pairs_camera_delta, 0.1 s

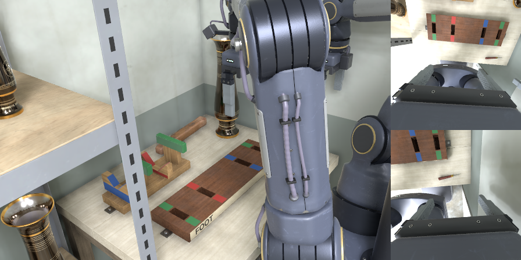R 366 -102 1009, 7 88 47, 65 -40 65, 110. L 111 -65 812, 6 88 47, 65 -40 65, 110. Camera 653, -6 -88 -48

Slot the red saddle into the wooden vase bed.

R: position x=-2 y=-3 z=+5 rotation rx=+0.1 ry=-0.1 rz=+0.1 | L: position x=+0 y=+0 z=+0 rotation rx=+0.1 ry=+0.0 rz=+0.0
